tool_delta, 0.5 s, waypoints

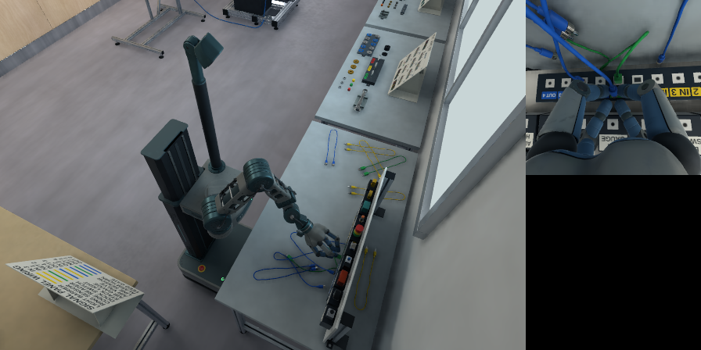R 293 1282 529, 71 56 -43, 70 -60 39, 17, tips 0 -20 157, 21 0 157, 0 16 156, -16 0 155. Base. Camera 1385, -1 81 59, 100 1 0

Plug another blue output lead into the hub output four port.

R506505508500500500497t500502498i495500498m500500500r500500500 B500500500
